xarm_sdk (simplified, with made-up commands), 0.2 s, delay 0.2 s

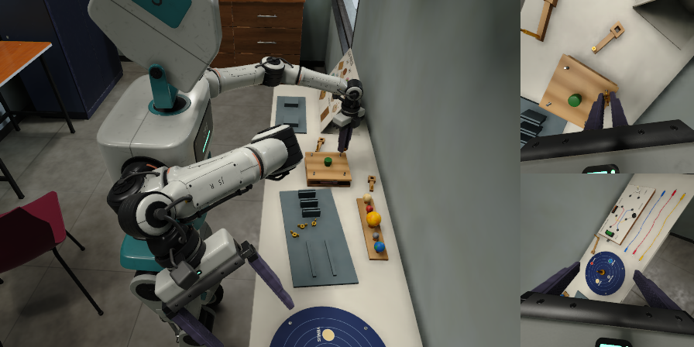R 312 -465 403, 55 -15 -82, -78 -42 -45, 128. L 584 438 88, 0 1 -100, 73 69 0, 15. Base. Camera 351 -745 986, -6 74 -67, 100 8 -1
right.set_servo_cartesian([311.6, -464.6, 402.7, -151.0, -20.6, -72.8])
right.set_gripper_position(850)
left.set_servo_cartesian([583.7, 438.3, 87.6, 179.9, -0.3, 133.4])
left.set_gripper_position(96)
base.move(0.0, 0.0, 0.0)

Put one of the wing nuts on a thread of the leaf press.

right.set_servo_cartesian([311.6, -464.4, 402.8, -151.0, -20.6, -72.8])
left.set_servo_cartesian([582.3, 443.2, 71.3, 179.8, -0.2, 133.4])
left.set_gripper_position(1)
